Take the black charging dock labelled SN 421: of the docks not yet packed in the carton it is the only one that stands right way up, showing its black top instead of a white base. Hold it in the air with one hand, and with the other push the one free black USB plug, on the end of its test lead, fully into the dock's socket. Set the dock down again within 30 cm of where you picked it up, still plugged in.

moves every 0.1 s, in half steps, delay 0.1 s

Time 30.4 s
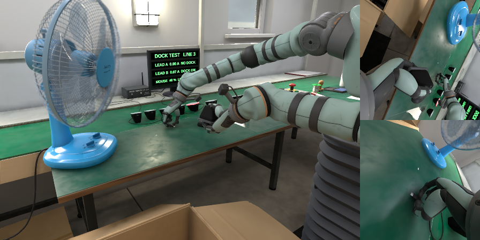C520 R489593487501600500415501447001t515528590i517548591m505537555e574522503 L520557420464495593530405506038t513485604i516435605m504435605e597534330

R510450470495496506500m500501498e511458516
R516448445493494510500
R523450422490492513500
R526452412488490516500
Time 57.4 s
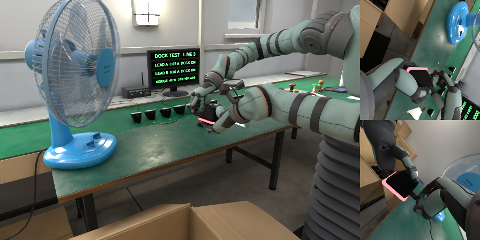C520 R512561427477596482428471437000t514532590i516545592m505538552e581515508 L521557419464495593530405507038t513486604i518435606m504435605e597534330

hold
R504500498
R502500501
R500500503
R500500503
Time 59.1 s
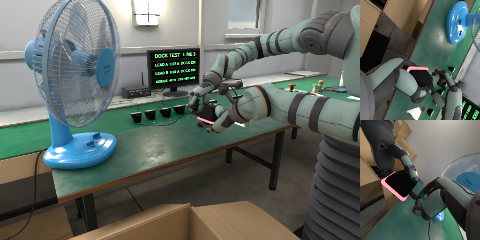C520 R511561428477596482428471437003t515528590i515549592m505538553e581514508 L520557420464495593530405506038t513486604i518435606m504435606e597534330

Rt500498500m500500505
R503498500t500498500i500502500m500500505 Lt506460484i499527492
R503492502t499495500i499505499m500500505
R505484504
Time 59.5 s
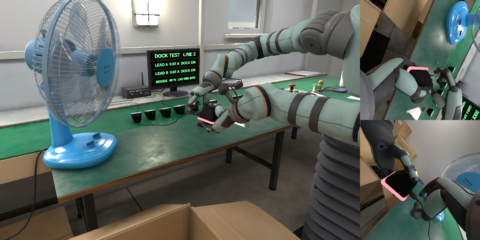C520 R511561428477596482428470437011t514523590i515556592m505537559e581513508 L520557420464495593530405506038t513486604i518435606m504435606e597534330

R506480505
R508480503t500498500
R504488501
hold
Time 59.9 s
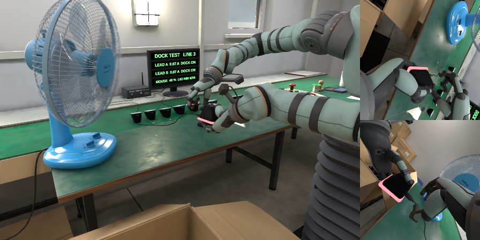C520 R511556429477596482428471437017t514519590i514560591m505537562e582510509 L520557420464494593530405506038t515486604i518435606m504435606e597534330

hold
R503500500
Rt500498504i500503505m500500504
Rt500491511i500512512m499503519
Rt501480513i501522513m498521536
Rt501475509i503521508m498541537 Lt503460484
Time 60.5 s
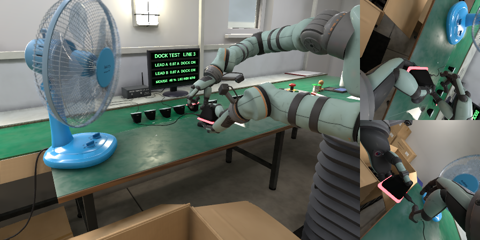C520 R512556429477596482428471437023t514515595i513565597m505536568e582509509 L520557420464495593530405506038t515486604i518435606m504435606e597534330

Rt499481503i504516501m499549524
Rm500532508
Rt498496499m500518500
hold
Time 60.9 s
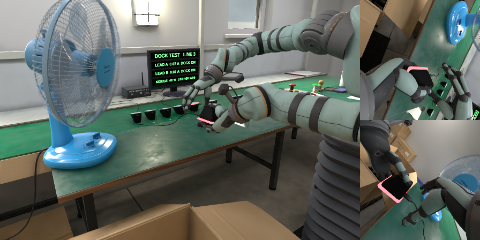C520 R511556429477596482428471437081t514492604i517588604m503583606e582510509 L520557420464495593530405506038t514486604i518435606m504435606e597534330

hold
hold
R506500495503500500500t500502501i500494501m500496500
R513500490504500498500t500508501i500488501m500491500
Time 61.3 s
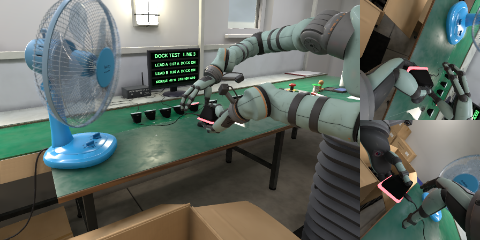C520 R511556429477596482428471437081t512490603i517589604m503589605e582510509 L520557420464495593530405506038t514486604i518435606m504435606e597534330

R518500483505498496500t500511501i500485501m500487500
R521498478505496496500t500512501i500488500m500487500
R524500475i500495500m500493500
R525500474502498497500t500506499i500497500m500495500
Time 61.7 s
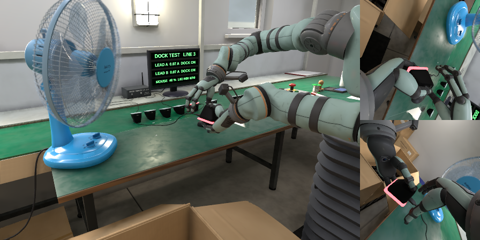C520 R515556426479597485429474435064t512499605i517574605m503577605e580509508 L520557420464495593530405506038t514486604i518435606m504435606e597534330

R524500475t500503498m500497500
R521502478t500497500i500496500
R516502485t501510500i500490499m500493499
R514502488t500501500i501500500m500500501
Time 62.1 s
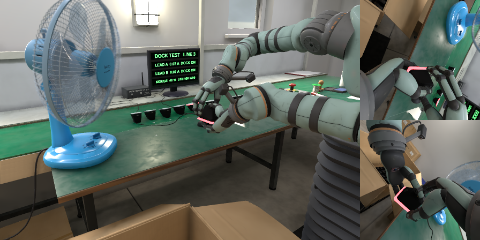C520 R519556420481597486429476434054t512505605i517571605m503572605e578510507 L520557420464495593530405506038t514486604i518435606m504435606e597534330

Rt501514499i500494500m500497500
Rt500499499i500505500m500502500 Lt502461484
Rm500501500
Rt500501500i500496500m500495500
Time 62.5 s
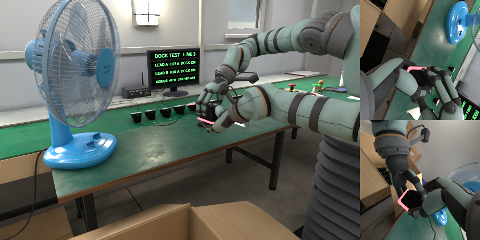C520 R521556419481597486429476434042t513513605i517566605m503569605e577511507 L520557420464495593530405506038t514486604i518435606m504435606e597534330

Rt500505500i500495500m500495500
Rt500505500m500495500
Rt500505500i500495500m500495500
Rt500504500i500495500m500495500
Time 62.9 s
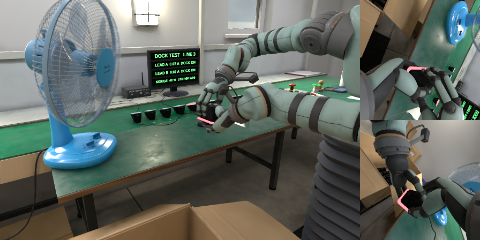C520 R521556419481597486429476434038t513514604i517564605m503565605e577511507 L520557420464495593530405506038t512486604i518435606m504435606e597534330

Rt500501500m500495500
Ri500499500m501500500
Rt501513498i500492499m500497499
Rt502526493i500485496m500493498
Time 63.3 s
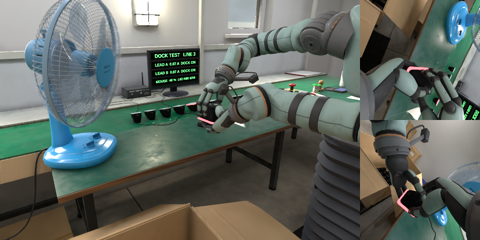C520 R521556419481597486429476434035t513514605i517561605m504562605e577511507 L520557420464495593530405506038t512485604i518435606m504435606e597534331

Rt503534488i500479493m500489496 Lt506461484m500515495
Rt503532488
Rt503533487i499477492m500487496
hold
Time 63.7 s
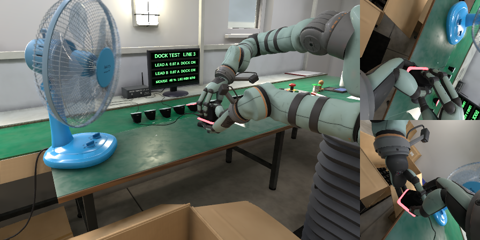C520 R521556419481597486429476434030t513518604i519560605m504561605e577511507 L520557420464495593530405506038t513486604i518435606m504435606e597534330

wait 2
Lt502479495i499514497m500508498
Lt499500500i500501500m500501500
Lt500501500i500499500m500499500
Lt500501500i500499500m500499500
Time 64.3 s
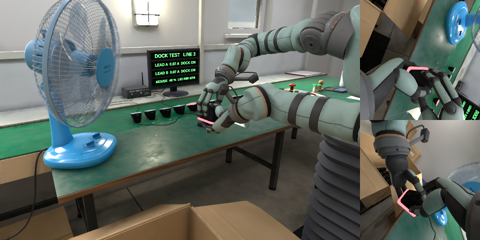C520 R521556419481597486429476434030t513518604i518560605m503561605e577511507 L520557420464494593530405506040t513486604i518434606m504434606e597534330

Lt500501500i500498500m500498500
Lt500502500i500498500m500498500
Lt500509500i500492500m500492500
Lt500509500i500491499m500490499
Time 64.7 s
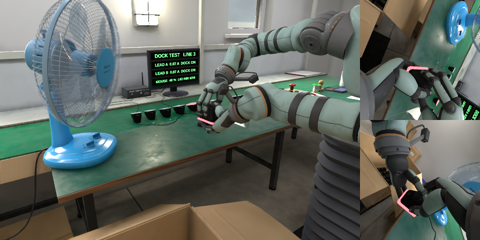C520 R521556419481597486429476434030t513518604i518560605m503561605e577511507 L520557420464494593530405506046t513489604i518431606m504431606e597534330

Lt500507500i500494499m500493499
Lt500502500i499499499m500499499
L504500495
L507502488i500501500e499494484
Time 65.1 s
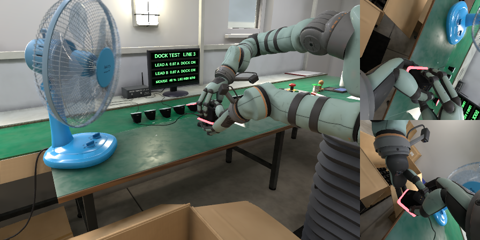C520 R521556419481597486429476434030t513518604i518560605m503561605e577511507 L520557420464495593530405506060t513497604i518424605m504424605e597534330

R499500502 L513502472e499490464
R494500508 L519504454e508502449
R483506512503502500500 L524504441e518514439
R468516513504506495500 L530504430
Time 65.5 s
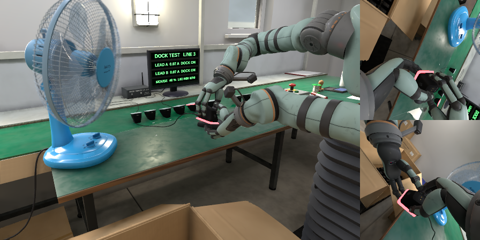C520 R519556420481597486429476434030t513518604i518560605m503561605e577510507 L523557412463494593530405506059t513496604i518425605m504425605e598533323

R453528513503512492500 L531504428
R442540511506516489500 L528504436
R434546511507518488500 L521504451
R433548510507518488500 L514502468
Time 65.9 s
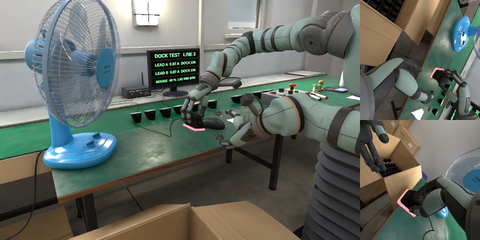C520 R508564423487599491421484441030t513518604i518560605m503561605e570509504 L529558397463495593530405507059t513496604i518425605m504425605e604536308

R433548510507518488500 L509502482
R432548511506520489500
R433548510507518490500
R440550507507516490500t504533488
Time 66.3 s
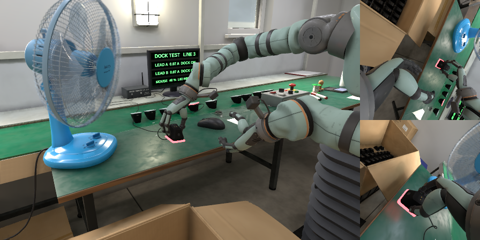C520 R492575426496600497412495452030t513518604i518560605m503561605e560514496 L530558394464495593530405506059t513496604i518425605m504425605e606537304

R456550505505512494500
R482546501502506497500
R498536499
R503524500
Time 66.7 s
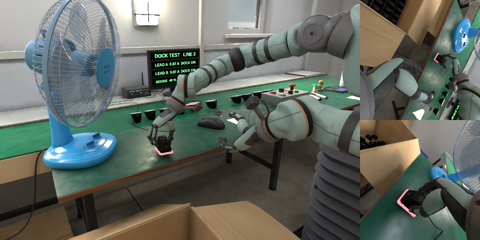C520 R484585427501600500409501458030t513518604i518560605m503561605e555524489 L530558394464495593530405506059t513496604i518425605m504425605e606537304

R503514500
hold
hold
hold
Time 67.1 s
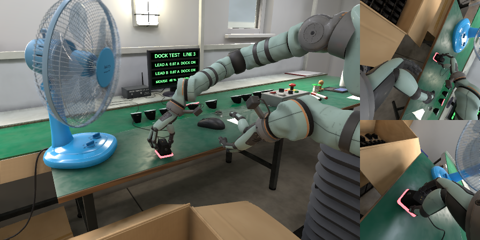C520 R484587427501600500409501458030t513518604i518560605m503561605e555526488 L530558394464494593531405506059t513496604i518425605m504425605e606537304

hold
Rt502518496i499488497m501494498
Rt500499500i500499500m500499500
Ri500501500m500501500
Rt500499500i500502500m499502500
Rt500499500i500502500m500502500
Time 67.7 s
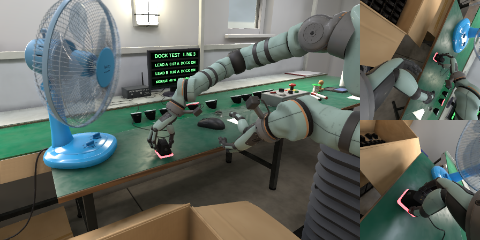C520 R484587427501600500409501458034t513515605i518562605m503562605e555526488 L530558394464494593530405506059t513496604i518425605m504425605e606537304

Rt500498500i500502500m500503500
Rt500492500i500508500m500508500
Rt500489500i500513500m500512500
Rt500492500i500509500m500508500
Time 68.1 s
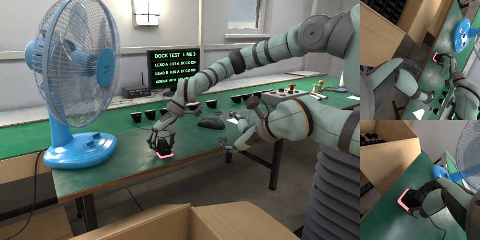C520 R484588427501600500409501458044t513511605i518567606m503568606e555526488 L530558394464495593530405506059t513496604i518425605m504425605e606537304

Rt500497500i500503500m500503500
R503500500
hold
R503494500t500497500i499503500m500503500
R503482500
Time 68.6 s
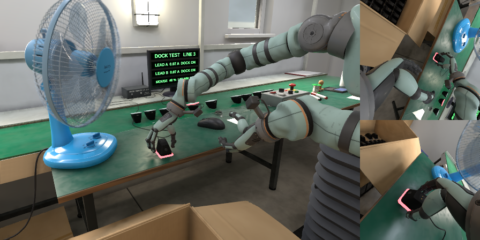C520 R484588427501600500409501458055t513505605i518573606m503573606e555526488 L530558394464495593530405506059t513496604i518425605m504425605e606537304

R503464500
R502442501
R503430500
R501428498
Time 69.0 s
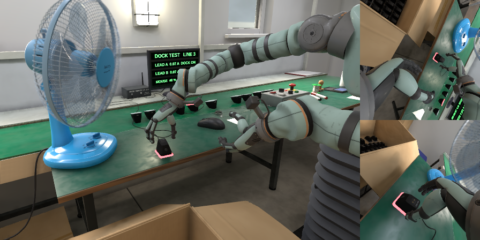C520 R484578427500600500409500458061t513503605i517576606m503576606e554521490 L530558394464494593530405506059t513496604i518425605m504425605e606537304

R501440498
R503458500
R502476501
hold
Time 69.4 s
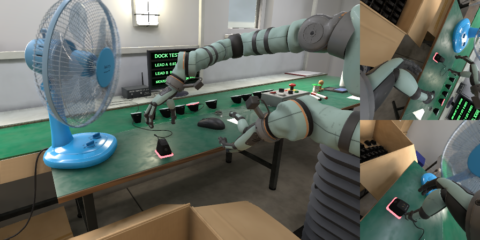C520 R484566427500600500409500458061t513503605i517576606m503576606e554511492 L530558394464494593530405506059t513496604i518425605m504425605e606537304

R503498500
hold
hold
hold
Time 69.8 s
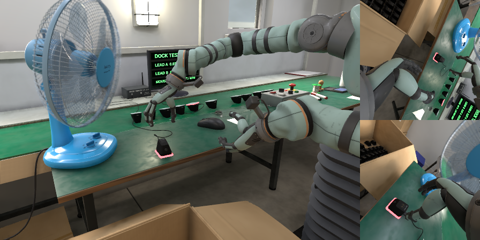C520 R484565427501600500409501458061t513503605i517576606m503576606e553510492 L530558394464495593530405506059t513496604i518425605m504425605e606537304

hold
hold
hold
hold
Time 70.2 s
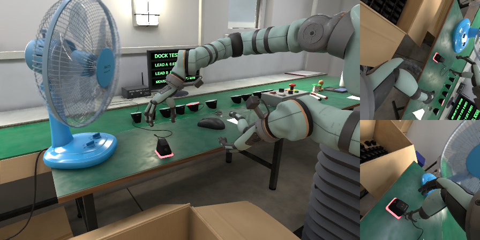C520 R484565427501600500409501458061t513503605i517576606m503576606e553510492 L530558394464495593530405506059t513496604i518425605m504425605e606537304

done
